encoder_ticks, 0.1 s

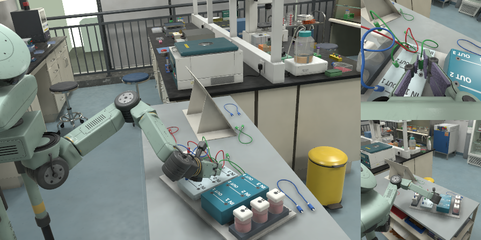R joints -37 109 98 115 126 106 -119, 797 1 92, 61 60 -52, 71 -71 0, 11. Torso joints 618. Base. Camera 584 -1003 750, 9 91 -41, 99 -14 -8
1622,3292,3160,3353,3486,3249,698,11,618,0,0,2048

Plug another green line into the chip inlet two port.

1633,3289,3176,3355,3497,3257,688,9,618,0,0,2048
